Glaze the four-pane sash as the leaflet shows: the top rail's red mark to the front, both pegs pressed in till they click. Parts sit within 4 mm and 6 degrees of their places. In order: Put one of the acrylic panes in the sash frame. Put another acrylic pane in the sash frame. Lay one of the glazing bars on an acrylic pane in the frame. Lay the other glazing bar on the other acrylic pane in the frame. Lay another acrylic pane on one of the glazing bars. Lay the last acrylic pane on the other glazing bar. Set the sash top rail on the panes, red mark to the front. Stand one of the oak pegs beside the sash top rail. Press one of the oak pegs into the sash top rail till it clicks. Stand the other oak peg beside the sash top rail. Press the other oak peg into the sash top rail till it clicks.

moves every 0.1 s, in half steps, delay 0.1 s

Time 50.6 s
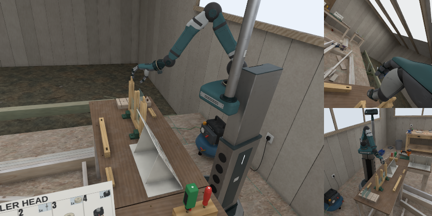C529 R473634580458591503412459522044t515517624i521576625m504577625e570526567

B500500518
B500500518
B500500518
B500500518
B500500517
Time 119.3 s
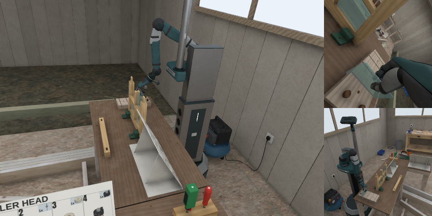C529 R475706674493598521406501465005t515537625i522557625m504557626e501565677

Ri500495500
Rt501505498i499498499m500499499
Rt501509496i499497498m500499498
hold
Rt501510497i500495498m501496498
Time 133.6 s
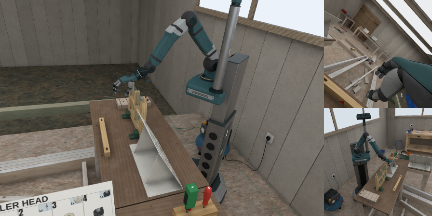C529 R450652554469594488411467469049t515515625i522578625m504578625e544541592

R435618474511500474500
R435620474509500475500
R437620473509500475500
R440614474510500476500
R445606475509500479500
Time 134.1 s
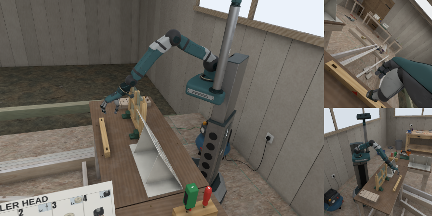C529 R435683547493600497406492466049t515515625i522578625m504578625e524567584

R456600483505500484500
R468592488503500489500
R480576493502500495500
R491560496501500497500
R497540499
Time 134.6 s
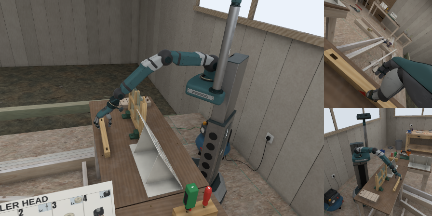C529 R426706543505600501406505466049t515515625i522578625m504578625e515596580

R498526501
hold
hold
hold
hold
hold
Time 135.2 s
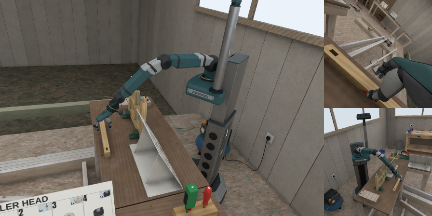C529 R426711543505600501406505466049t515515625i522578625m504578625e514602580

hold
R500500500
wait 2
R498512508
R495524516500502500500
R496536514
R497538506
R500540500
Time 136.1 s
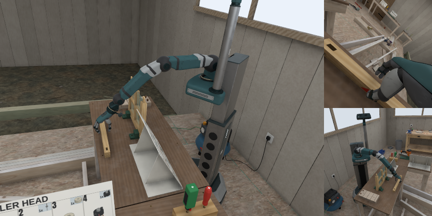C529 R425715545505600501406506467049t515515625i522578625m504578625e514606581

R502536499
R502528499
R500518500
hold
hold
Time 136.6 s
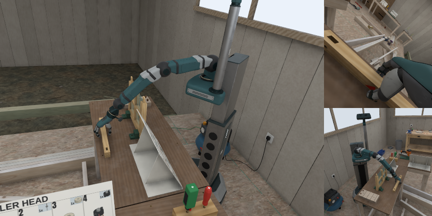C529 R425723545505600501406505467049t515515625i522578625m504578625e514615581

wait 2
Rt501509500i500495500m500494500
Rt500510500i501496501m499496501
Rt500510500i501496501m499496501
Rt501510500i500496501m499496501
Rt501510500m500495501
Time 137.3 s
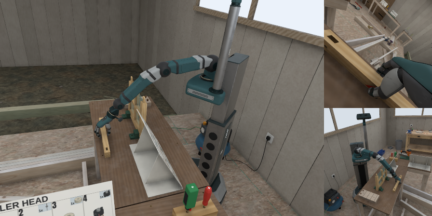C529 R425723545505600501406505467036t516524625i522574626m504574626e514615581

Rt502512499i499496501m500495501
Rt501514498i500496501m501494500
Rt501514497m501493499
Rt501514497i500493499
Rt500514497
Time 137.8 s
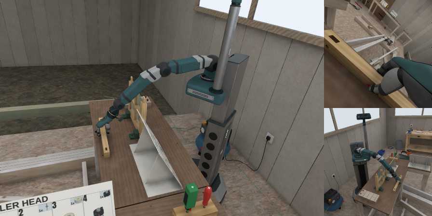C529 R425723545505600501406505467028t516529626i522572628m504572628e514615581

hold
Rt499514497m500493498
R500498500
R500476500
R502448499
R504416495500498500500
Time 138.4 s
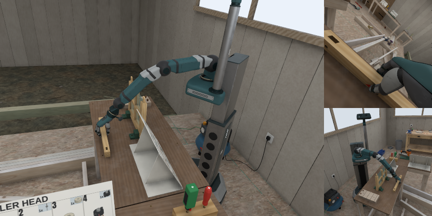C529 R425721545505600501406505467027t515529626i522571627m504571628e514613581

R516402491
R527400483500496500500
R539406476500494500500
R553408464502490499500
R564408458502488499500
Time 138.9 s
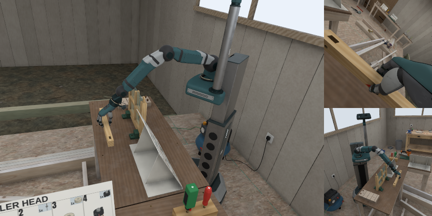C529 R430700542504600501407505465027t515529626i522571627m504571628e517589580

R571406451502488499500
R577406449499488498500
R580406447499486498500
R582410446501486497500
R583412443501484497500
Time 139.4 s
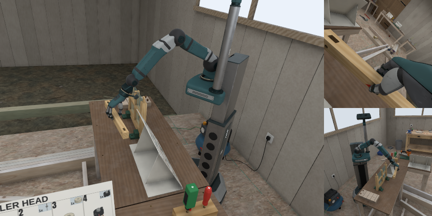C529 R450674529504600502411505454027t515529626i522571627m504572628e529564576

R586416441502484499500
R590420439500482500500
R593424437500482500500
R596430433501480497500
R599436432501480497500
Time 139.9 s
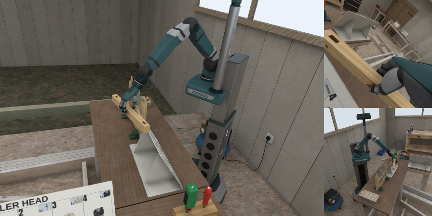C529 R472654515504600503419504441027t515529626i522571627m504571628e545547575

R601444431501478497500
R605452429500478500500
R608458427500476500500
R609466428500476500500
R604472431501478497500
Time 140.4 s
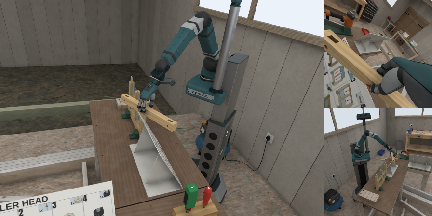C529 R498642498503600504433505426027t515529626i522571627m504572628e560538574

R593478437499480498500
R575484450500484500500
R557490462500488500500
R538494474500492500500
R525496484500494500500
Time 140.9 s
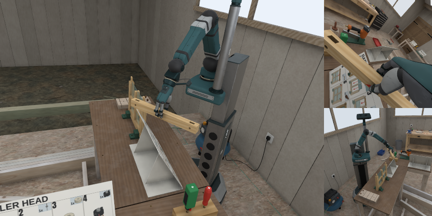C529 R516638486503600504444505417027t515529626i522571627m504572628e568536571

hold
R505498497
R502498499
hold
R500498500
B496500494
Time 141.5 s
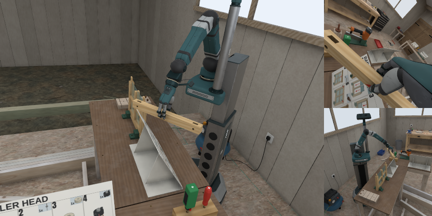C529 R519638484503600505446506416027t515529626i522571627m504572628e569536571

B489500482
B481501468
R503498501 B474501455
R499498503 B468502445
R499498503500502500500 B462502436
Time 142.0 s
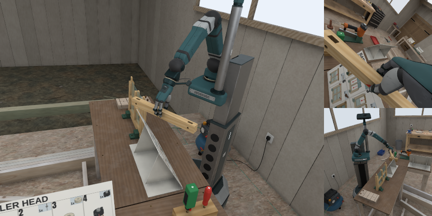C529 R514638489504600504438506422027t515529626i522571627m504572628e573536570

B458503429
R500498500 B455503423
B454503420
B453503421
B455503422
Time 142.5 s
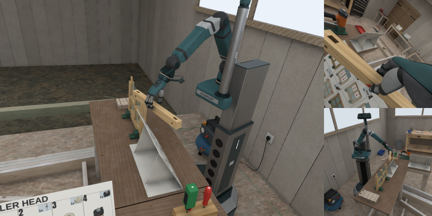C529 R505638502505600503421506440027t515529626i522571627m504572628e582536566

B458503426
B462503434
B467502445
B474501457
R502498499 B481501468
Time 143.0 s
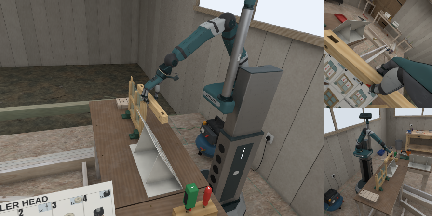C529 R499638518505600502407506463027t515529626i522571627m504572628e590536560

B489501480
R500498500 B498501492
B509501499
B521501499
R500500504500500500500 B534500497
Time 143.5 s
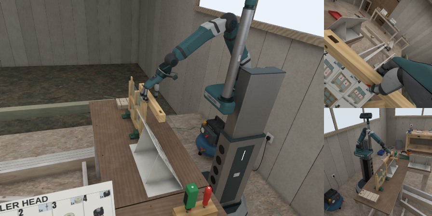C529 R499638521505600502406506466027t515529626i522571627m504572628e591536559

B545500495
R500498504 B554500496
B563500496
B567500496
B568500498
